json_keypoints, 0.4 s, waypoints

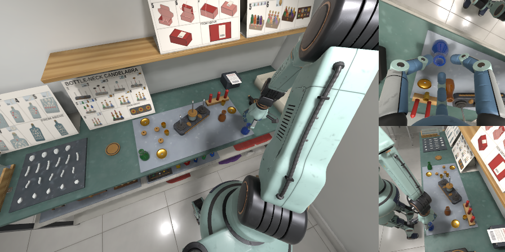R 323 -283 108, 0 0 -100, 15 99 0, 38, tips 0 -27 147, 23 13 146, -23 13 146. Base. Head -20 57. Camera 35 186 746, 51 -19 -84, -35 -94 0
{"arm": {"points": [322.2, -283.6, 228.3, 318.4, -311.9, 108.2, 327.0, -254.8, 108.4], "thumb": [0.0, -27.1, 146.7], "index": [23.2, 13.3, 146.3], "middle": [-23.3, 13.2, 146.4]}, "base": [0.0, 0.0, 0.000], "head": [-0.353, 0.997]}

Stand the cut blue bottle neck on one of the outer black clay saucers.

{"arm": {"points": [325.0, -287.2, 213.4, 321.1, -315.0, 93.2, 329.7, -258.0, 93.6], "thumb": [0.0, -27.3, 146.7], "index": [22.9, 13.7, 146.4], "middle": [-23.2, 13.9, 146.3]}, "base": [0.2, -0.3, 0.000]}
